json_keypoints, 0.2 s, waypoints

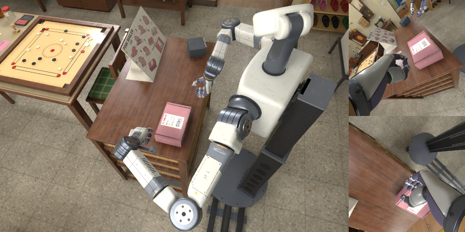R 384 -20 999, 74 27 -61, -58 -21 -79, 21, tips 15 29 124, 21 65 125, 4 65 125, -12 65 121, -27 67 109. L 401 383 996, 3 -7 -100, -42 90 -8, 0, tips 33 -78 95, 29 -110 122, 5 -40 64, -10 -37 59, -22 -38 54. Base. Camera -38 652 1965, 36 -40 -84, -81 -59 -7
{"right": {"points": [295.4, -51.7, 1072.3, 396.1, -15.2, 1014.5, 372.7, -23.9, 982.5], "thumb": [15.3, 29.4, 123.9], "index": [21.1, 65.1, 124.9], "middle": [4.1, 65.0, 125.5], "ring": [-12.2, 65.3, 121.4], "little": [-27.4, 67.5, 109.4]}, "left": {"points": [397.3, 391.7, 1115.8, 396.9, 392.1, 995.4, 405.3, 374.0, 997.0], "thumb": [32.9, -77.6, 94.6], "index": [28.7, -109.9, 121.5], "middle": [5.3, -39.9, 63.9], "ring": [-9.5, -37.3, 59.0], "little": [-22.1, -37.7, 54.5]}, "base": [0.0, 0.0, 0.000]}

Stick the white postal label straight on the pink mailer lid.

{"right": {"points": [296.4, -74.3, 1087.3, 405.0, -34.8, 1040.4, 365.7, -49.4, 986.6], "thumb": [15.3, 9.9, 124.9], "index": [21.1, 84.1, 125.9], "middle": [4.1, 84.0, 125.5], "ring": [-12.2, 80.3, 121.9], "little": [-27.4, 86.0, 108.9]}, "left": {"points": [397.9, 390.3, 1116.2, 396.8, 391.4, 995.8, 405.0, 373.2, 997.2], "thumb": [32.7, -77.9, 94.3], "index": [29.5, -109.1, 121.4], "middle": [5.3, -40.0, 63.9], "ring": [-9.5, -37.3, 58.9], "little": [-22.1, -36.8, 55.2]}, "base": [0.3, 0.5, 0.000]}
